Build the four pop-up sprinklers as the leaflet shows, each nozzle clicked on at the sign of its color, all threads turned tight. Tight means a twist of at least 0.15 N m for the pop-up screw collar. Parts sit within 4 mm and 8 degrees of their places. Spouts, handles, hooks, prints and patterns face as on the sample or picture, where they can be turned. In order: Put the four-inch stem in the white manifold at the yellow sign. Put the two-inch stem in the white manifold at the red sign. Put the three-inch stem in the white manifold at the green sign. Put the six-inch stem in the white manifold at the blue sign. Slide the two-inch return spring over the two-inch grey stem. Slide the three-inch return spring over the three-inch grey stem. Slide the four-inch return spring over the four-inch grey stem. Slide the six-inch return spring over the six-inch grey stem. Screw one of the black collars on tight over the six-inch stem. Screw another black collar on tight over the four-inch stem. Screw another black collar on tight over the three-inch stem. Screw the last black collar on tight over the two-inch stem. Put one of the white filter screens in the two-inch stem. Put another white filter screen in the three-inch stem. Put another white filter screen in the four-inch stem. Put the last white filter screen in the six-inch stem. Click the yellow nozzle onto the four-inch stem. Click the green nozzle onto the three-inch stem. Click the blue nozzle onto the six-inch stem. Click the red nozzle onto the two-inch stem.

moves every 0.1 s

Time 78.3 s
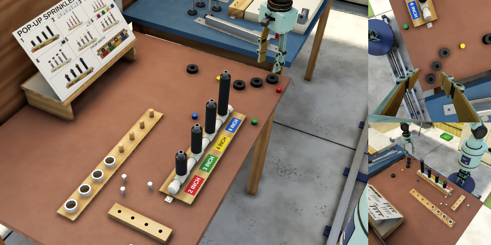C544 R586748597499600498439501579074e608571525

R522539525502482500500
R519538521503484500500
R512530513503488499500
R506519507502493499500
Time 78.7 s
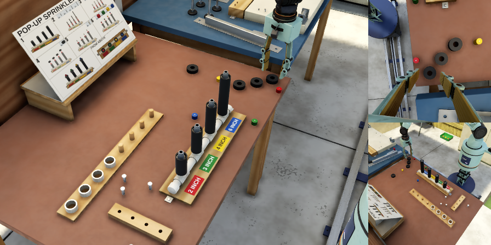C544 R593763605499600499424500564074e612583537

R501509502502497499500
hold
R499500499501500500500
hold
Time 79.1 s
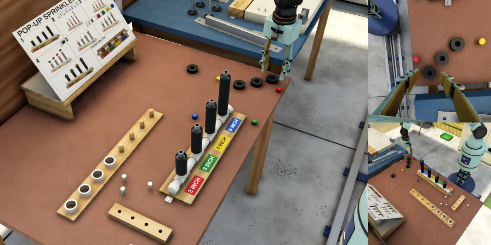C544 R593764605500600500422500563074e612584537

hold
R499509500
R499517500
R499518500
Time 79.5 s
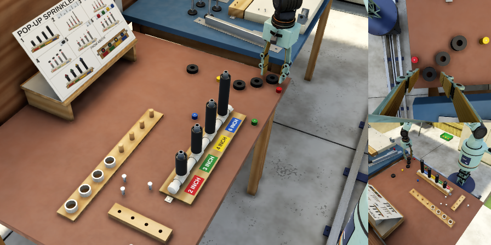C544 R593769605500600500423500563074e611587539

R500512500
R500506500
hold
hold
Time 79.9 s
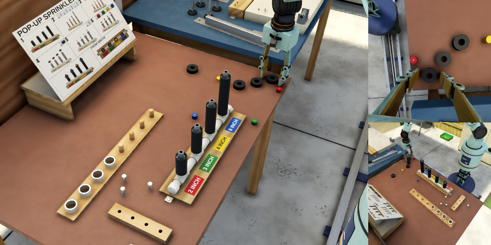C544 R593771605500600500423500563074e611589541

R500500500500500500472
hold
hold
hold
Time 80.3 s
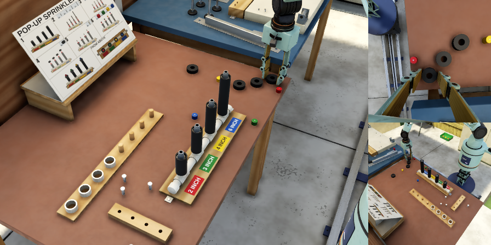C544 R593771605500600500423500563050e611589541

hold
R500500500500500500493
hold
hold
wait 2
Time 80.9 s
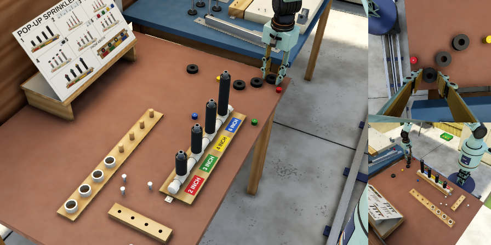C544 R593771605500600500423500563049e611589541

R500489499500498500500
R499476498500495500500
R495463494500490500500
R489457489500487500500
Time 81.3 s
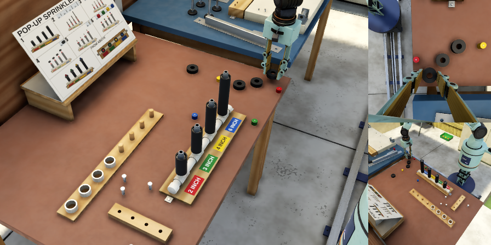C544 R592762604499600501417499556049e611582536

R484456482499486499500
R479459477499485499500
R475464473498484499500
R473466470498485500500
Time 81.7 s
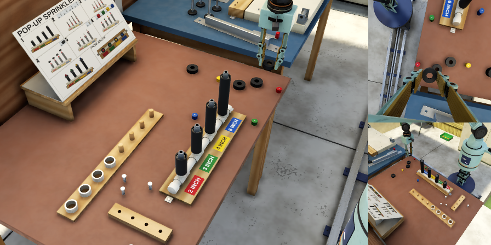C544 R583744594500600502407500536049e607568522

R472468469498485500500
R471470468498485500500
R471470468498485500500
R471470468498484501500
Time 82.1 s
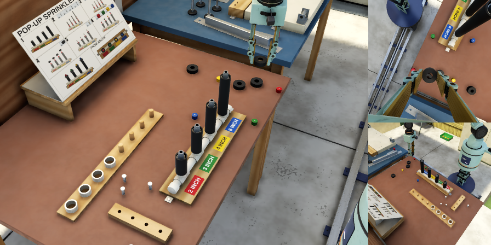C544 R571730580500600502401500514049e602556508

R471471468498484501500
R470472468498485500500
R469472467498485500500
R469474466498485500500
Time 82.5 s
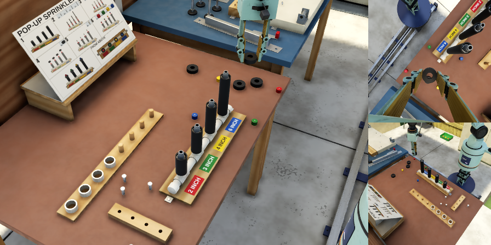C544 R558717566500600502401501490049e598547493

R469476465498485501500
R468478465498485501500
R469481464498485500500
R469485464498485500500
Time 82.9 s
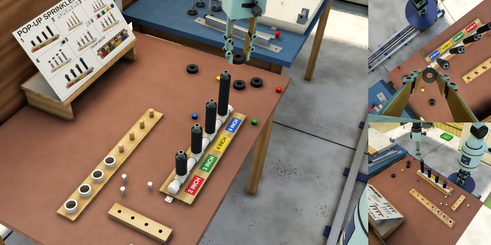C544 R544707550500600501406501467049e594541480

R473492469498488501500
R480500476498491501500
R488511487498494501500
R495519495499496501500
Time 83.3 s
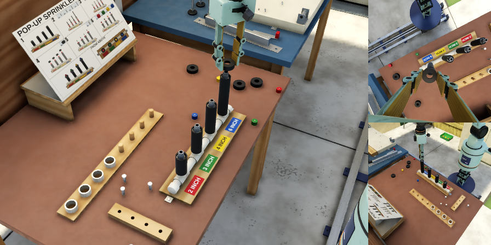C544 R535706540501600501412501453049e590540475

R499520499
R500515500
R500508500
hold
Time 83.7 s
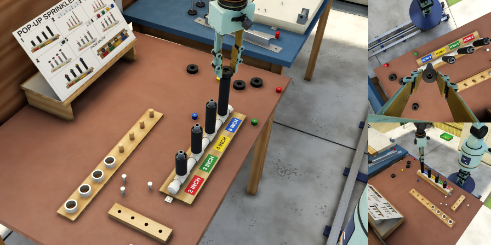C544 R535713540500600500412500452049e588543478

hold
hold
R500501500
R500502500
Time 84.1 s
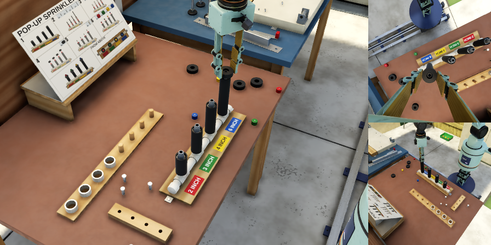C544 R535713539500600500412500452049e588543478

R500504500
R500505500
R500505500
hold
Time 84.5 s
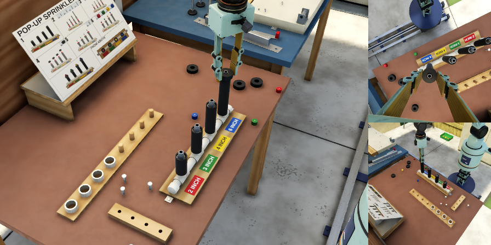C544 R535716539500600500412500452049e587543479

hold
hold
R500500500
R500502500
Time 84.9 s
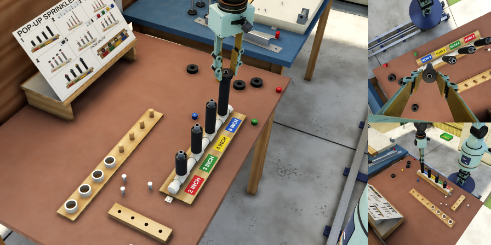C544 R535716539500600500412500452049e587543479

R500503500
R500504500
R500503500
R500503500
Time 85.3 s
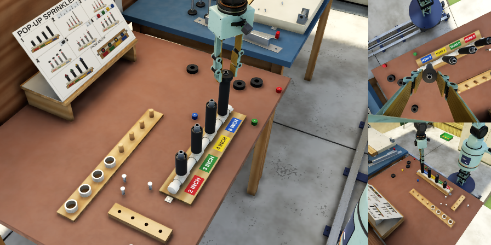C544 R535717539500600500412500452049e586544479

R500504500
R500500500
hold
hold
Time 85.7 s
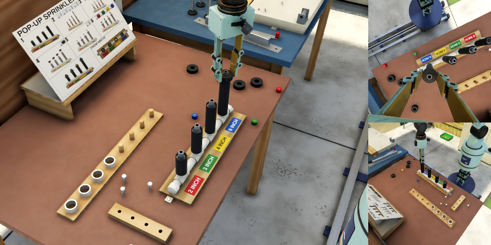C544 R535717539500600500412500452049e586544479

hold
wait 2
R500500500500517500500
R500501501500534500500
R500501501500540500500
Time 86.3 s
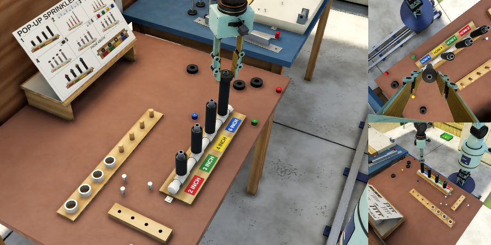C544 R535717539500600500403500476049e586544479

R500501501500540500500
R500501501500540500500
R500501501500539500500
R500501501500539500500
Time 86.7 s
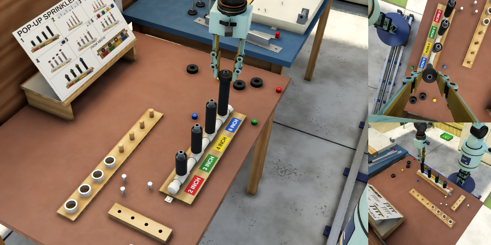C544 R535717539500600500407500537049e586544479

R500501501500540500500
R500501501500540500500
R500501501500540500500
R500501501500540500500
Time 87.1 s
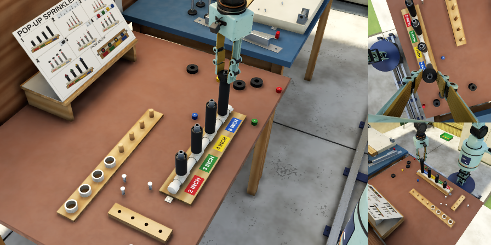C544 R535717539500600500445500584049e586544480

R500501501500540500500
R500501500500539500500
R500501500500539500500
R500501500500540500500
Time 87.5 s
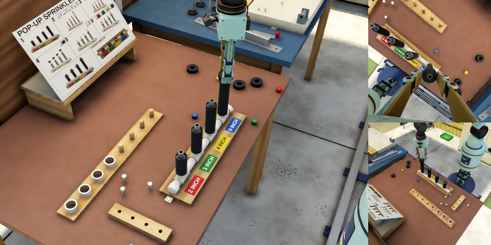C544 R535717539500600500504500600049e586544480

R501501500500540500500
R501501500500540500500
R500501500500540500500
R500501500500539500500
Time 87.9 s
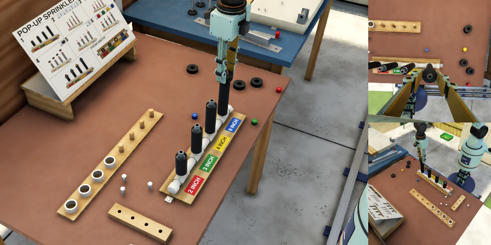C544 R535717539500600500561500579049e586544480

R500501500500539500500
R500501500500540500500
R500501500500540500500
R500501500500539500500
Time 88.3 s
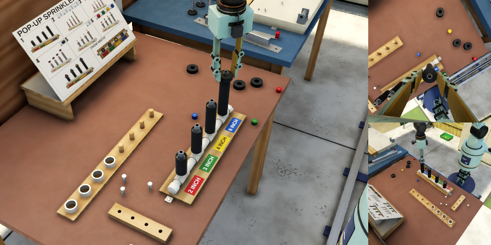C544 R535717539500600500596500529049e586545480

R500501500500539500500
R500501500500540500500
R500501500500540500500
R500501500500540500500
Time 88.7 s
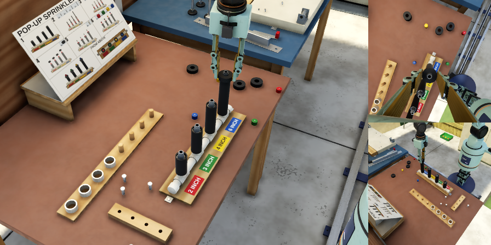C544 R535717539500600500595500469049e586545480

R500501500500540500500
R500501500500540500500
R500501500500540500500
R500501500500539500500
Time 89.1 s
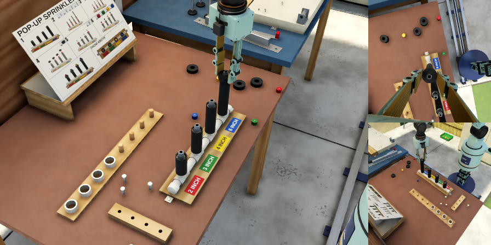C544 R535717539500600500559500419049e586545480

R500501500500539500500
R500501500500540500500
R500501500500540500500
R500501500500539500500
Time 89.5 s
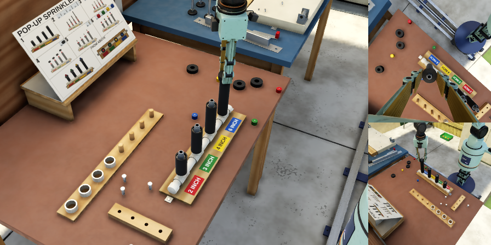C544 R535717539500600500502500400049e586545480

R500501500500540500500
R500501500500540500500
R500501500500535500511
R500501500500519500500
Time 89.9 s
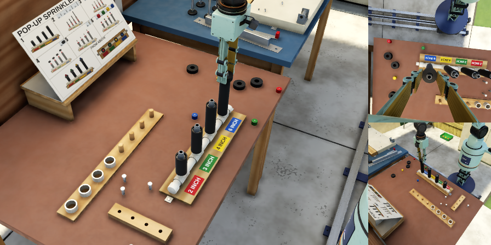C544 R535718539500600500446500416049e586545480

R500501500500505500500
R500500500
R500500501500495500500
R500499500500479500500
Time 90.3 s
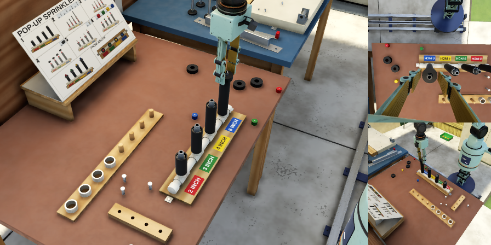C544 R535718539500600500444500417060e586545480

R499500500500465500500
R500500500500460500500
R500500500500460500500
R500500500500461500500
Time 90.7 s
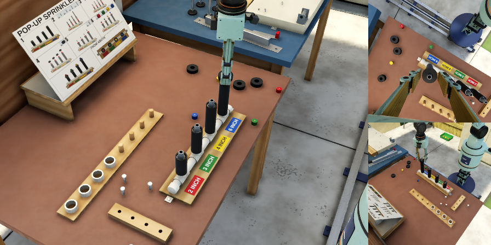C544 R535718539500600500498500400060e586545480

R500500500500460500500
R500500500500460500500
R500500500500461500500
R500500500500461500500
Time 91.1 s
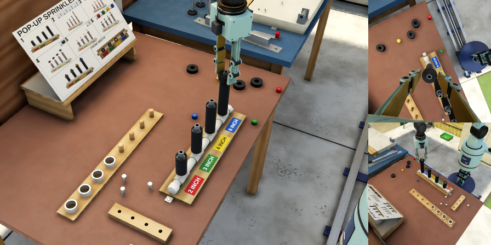C544 R535718539500600500556500417060e586545480

R500500500500460500500
R500500500500460500500
R500500500500460500500
R500500500500460500500
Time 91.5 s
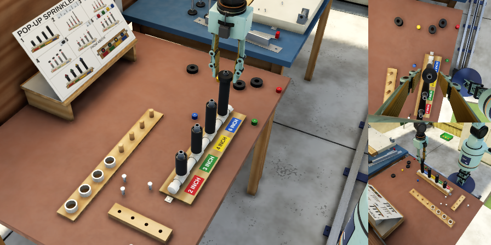C544 R535718539500600500594500465060e586545480

R500500500500460500500
R500500500500461500500
R500500500500461500500
R500500500500460500500
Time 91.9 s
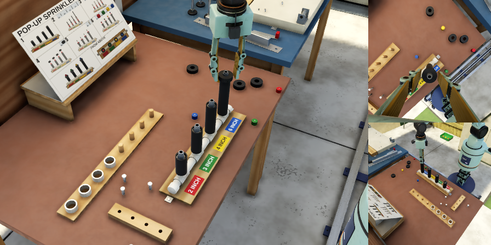C544 R535718539500600500597500526060e586545480

R500500500500460500500
R500500500500460500500
R500500500500461500500
R500500500500461500500
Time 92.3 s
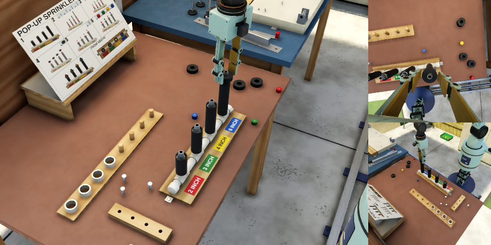C544 R535718539500600500564500577060e586545480

R500500500500460500500
R500500500500460500500
R500500500500460500500
R500500500500460500500
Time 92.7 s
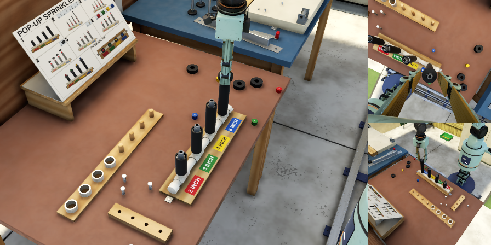C544 R535718539500600500507500600060e586545480

R500500500500461500500
R500500500500461500500
R500500500500460500500
R500500500500460500500
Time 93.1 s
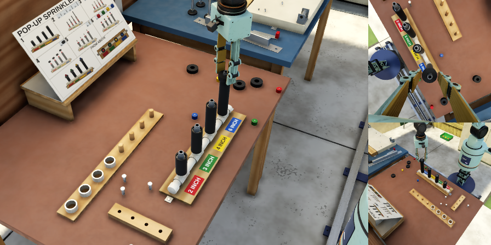C544 R535718539500600500448500586060e586545480

R500500500500460500500
R500500500500461500500
R500500500500461500500
R500500500500460500500
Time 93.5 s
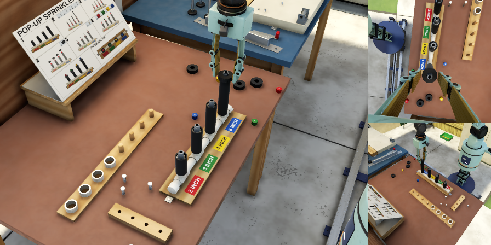C544 R535718539500600500408500540060e586545480

R500500500500460500500
R500500500500460500500
R500500500500460500500
R500500500500461501500
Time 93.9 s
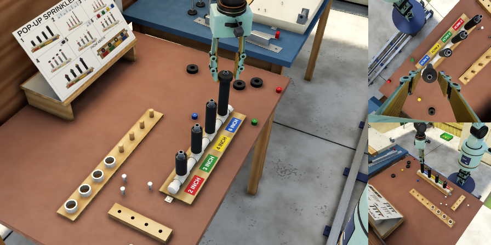C544 R535718539500600500402500479060e586545480

R500500500500469501500
R500500500500484500500
hold
hold
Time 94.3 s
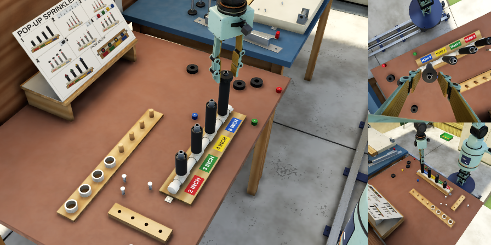C544 R535718539500600500413500452060e586545480

hold
R500500500500500500485
hold
hold
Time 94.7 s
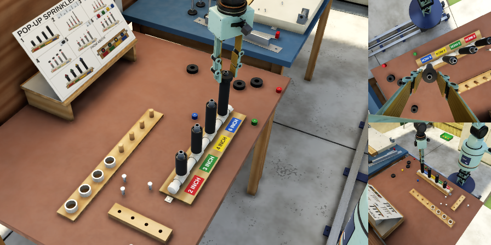C544 R535718539500600500412500452050e586545480

hold
hold
hold
R500500500500508500494
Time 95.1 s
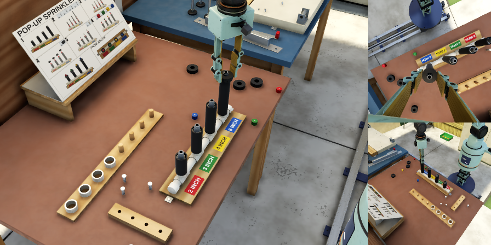C544 R535718539500600500412500453049e586545480

R500500500500524500500
R500500500500536500500
R500500500500540500500
R500500500500540500500
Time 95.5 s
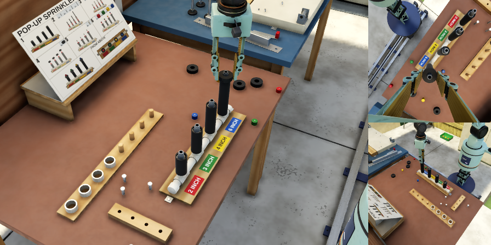C544 R535718539500600500400500506049e586545480

R500500500500539500500
R500500500500540500500
R500500500500540500500
R500500500500539500500
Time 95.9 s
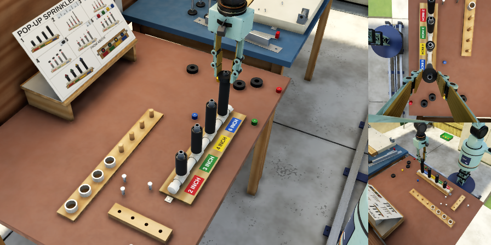C544 R535718539500600500422500562049e586545480

R500500500500540500500
R500500500500540500500
R500500500500540500500
R500500500500540500500
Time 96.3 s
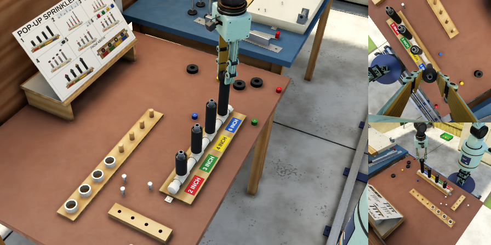C544 R535718539500600500473500596049e586545480

R500500500500540500500
R500500500500539500500
R500500500500539500500
R500500500500540500500
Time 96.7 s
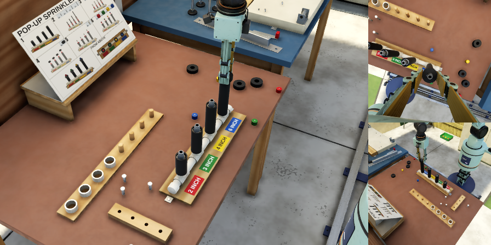C544 R535718539500600500533500594049e586545480

R500500500500540500500
R500500500500540500500
R500500500500540500500
R500500501500539500500
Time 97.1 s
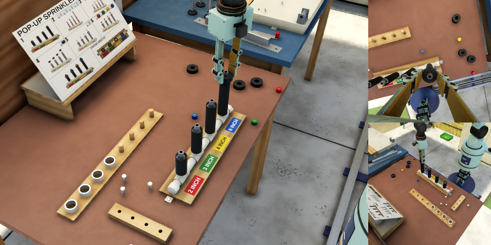C544 R535718539500600500582500558049e586545480

R500500501500539500500
R500500500500540500500
R500500500500540500500
R500500500500540500500
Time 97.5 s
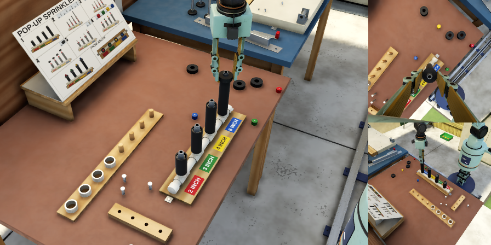C544 R535718539500600500600500500049e585545480

R500500501500540500500
R500500501500540500500
R500500500500540500500
R500500500500540500500
